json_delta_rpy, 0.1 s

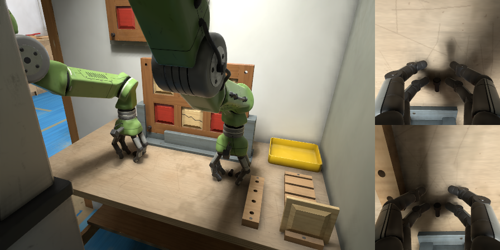R 410 -244 15, 0 0 -100, 0 100 0, 41, tips 18 -29 146, 18 28 146, -18 22 145, -18 -23 146. L 412 115 15, 0 0 -100, 1 100 0, 42, tips 18 30 147, 18 -28 147, -18 -24 146, -18 24 146. Base. Camera -221 -331 470, 86 31 -41, 34 -94 1

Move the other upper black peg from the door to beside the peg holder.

{"right": {"position": {"x": -0.3, "y": 0.0, "z": 8.7}, "rotation": {"roll": 0.0, "pitch": 0.1, "yaw": -0.5}, "grip": 0.34, "thumb": {"thumb_x": 0.0, "thumb_y": 1.7, "thumb_z": 0.0}, "index": {"index_x": 0.0, "index_y": -3.2, "index_z": 0.3}}, "left": {"position": {"x": 0.7, "y": -0.5, "z": 10.3}, "grip": 0.38, "thumb": {"thumb_x": 0.0, "thumb_y": -1.8, "thumb_z": 0.0}}}
